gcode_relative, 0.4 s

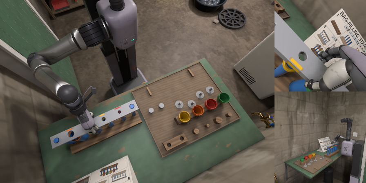R 424 -340 210, 0 3 -100, 100 -9 0, 46, tips 12 9 104, 20 68 105, 6 68 105, -8 30 54. Base. Camera 616 -201 869, -33 15 -93, 49 87 -3

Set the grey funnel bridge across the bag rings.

G91 G1 X0.3 Y0.5 Z-9.6 A0.0 B0.0 C0.0 S31.3
